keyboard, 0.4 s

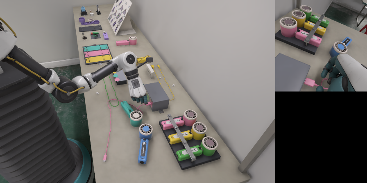R 44 661 690, 25 95 17, 22 11 -97, 10, tips 17 29 106, 18 64 108, 6 43 69, -10 41 60, -22 40 54. Base. Camera 729, 1 66 75, 100 -1 0

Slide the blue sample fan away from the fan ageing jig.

> a1 r1 s1 middle 0 -1 3 ring 0 0 1 little 1 0 4
